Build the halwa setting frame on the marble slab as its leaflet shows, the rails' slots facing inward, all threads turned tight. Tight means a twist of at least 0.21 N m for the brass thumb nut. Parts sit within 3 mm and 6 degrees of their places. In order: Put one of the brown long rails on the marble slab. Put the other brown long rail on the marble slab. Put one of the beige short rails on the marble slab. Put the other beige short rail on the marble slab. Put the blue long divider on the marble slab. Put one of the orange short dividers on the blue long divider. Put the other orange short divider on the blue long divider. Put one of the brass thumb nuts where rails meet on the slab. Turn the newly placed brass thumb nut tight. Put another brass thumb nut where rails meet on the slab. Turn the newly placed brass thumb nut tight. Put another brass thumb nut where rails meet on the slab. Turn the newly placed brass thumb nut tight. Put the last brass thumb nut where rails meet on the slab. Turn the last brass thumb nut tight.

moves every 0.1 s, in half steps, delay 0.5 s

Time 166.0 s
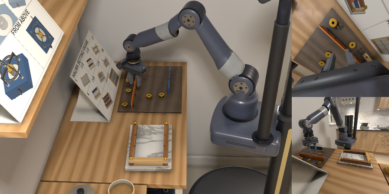C537 R473796679500600500413501549034e538696652

R488512583502474501500
R493520558502486501500
R496526536
R496516517
R499504504500500500500
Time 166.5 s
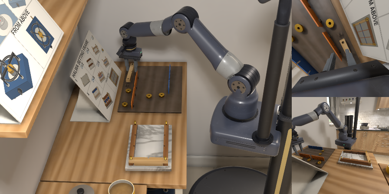C537 R468797710500600500403500522034e533711668

hold
hold
hold
hold
hold
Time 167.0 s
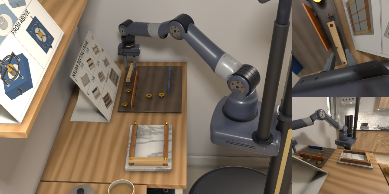C537 R466802722500600500401500513034e530720673

R502498497
hold
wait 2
R501512498
R502526497499498502500
R504534498
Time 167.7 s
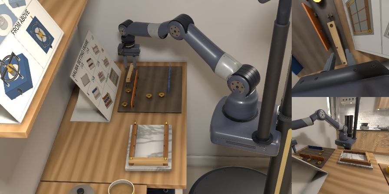C537 R466802722500600500401500513034e531720673

R503530499
R501524498
R501518498
hold
hold
R503498499502500501466
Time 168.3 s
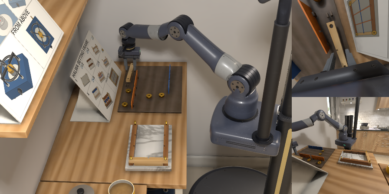C537 R466808722500600500401500512034e530722674

hold
hold
R500498500
hold
hold
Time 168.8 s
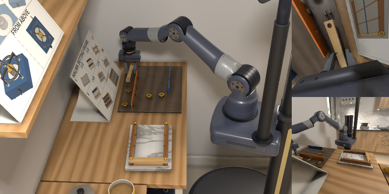C537 R466811722500600500401500512034e529723674

hold
hold
R502476497
R504452493
R508434477500504500500
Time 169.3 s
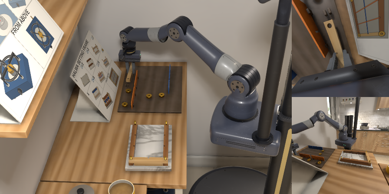C537 R466811722499600500401499512019e529723674

R511430457500510500500
R520444429500526500500
R528464403498542499500
R531482391498546499500
R532492389498544499500
R533498388500542500500
R533498388500542500500
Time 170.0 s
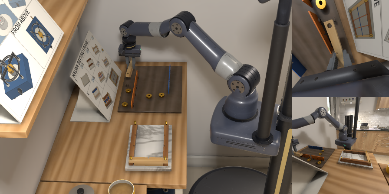C537 R468797715499600501402499519019e534709667

R533496388498542499500
R532498389498542499500
R532498389500542500500
R532498389499542502500
R532498389497542501500
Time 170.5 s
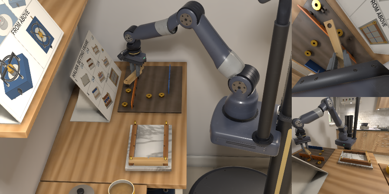C537 R476795685500600501418499557019e542692650

R532498389498542499500
R531498391498542499500
R532498389497542501500
R530498388497542501500
R530500393498542499500
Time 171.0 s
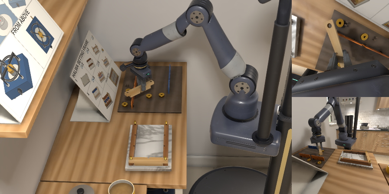C537 R484795654500600501447499585019e549684636

R525504407500540500500
R522510426499536502500
R516518446497522501500
R510524466
R505518484
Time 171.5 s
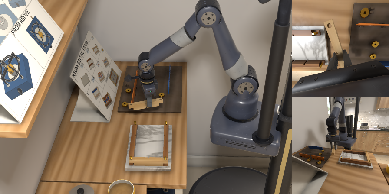C537 R492795624501600500484500599019e555680623

hold
hold
hold
hold
hold
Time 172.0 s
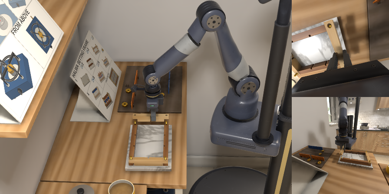C537 R497799608501600500505500600019e554680618

R501498503
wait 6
R499504502
R498510503
R499514502497502501500
R502516501
R502518501493500500500
R499514502490500501500
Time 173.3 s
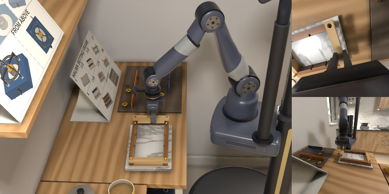C537 R497800608501600500505500600019e554681618

R499510502
R501508503497500501500
R506504502
R508500503
R503500502
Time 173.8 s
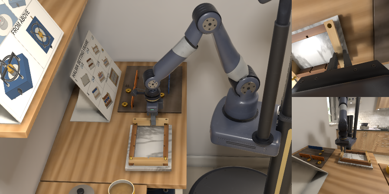C537 R496804608501600496505504600019e550682619

R499500504
R500500507502500501500
R502500508503500499500
R502502508504500501500
R503502507504500501500
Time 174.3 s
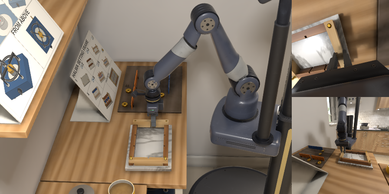C537 R496806608500600493505507600019e550683619

R501504506504500501500
R502506504506500499500
hold
R501500503
hold
hold
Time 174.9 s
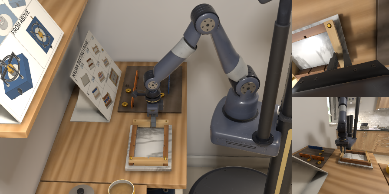C537 R496806608500600496505504600019e549683618

R501506503502500501500
R502510501504500501500
R502510501
R502508501
R502504501
hold
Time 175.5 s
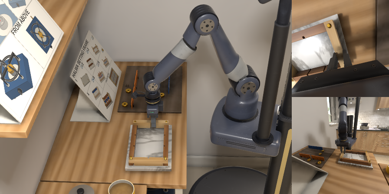C537 R496807608501600498505502600019e548683617

hold
R502500501500500500515
hold
hold
hold
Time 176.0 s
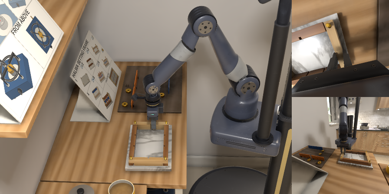C537 R496809608501600500505500600019e547684617

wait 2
R502474501
R501450506500502500500
R506434520499508502500
R510430543500516500497
R518450574500534500500
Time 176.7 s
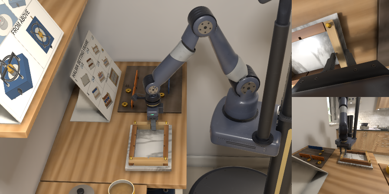C537 R496809608501600500505500600034e547684617

R524476602500552500500
R527492616500558500500
R528498619503558499497
R528500619503558499500
R529500617502558501500
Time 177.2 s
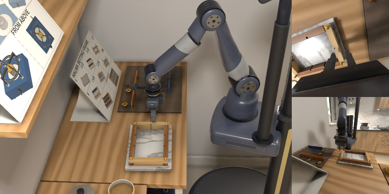C537 R498795615500600499515501599031e559678622

R528500619502558501500
R528500619501558498496
R526502617501556498500
R528502619503558499500
R529500617503558499500
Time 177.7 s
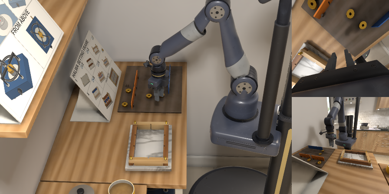C537 R505793646500600499564501577028e564676633

R527502616503558499496
R522508601502556501500
R521514585502550501500
R515522560503530499500
R509526537
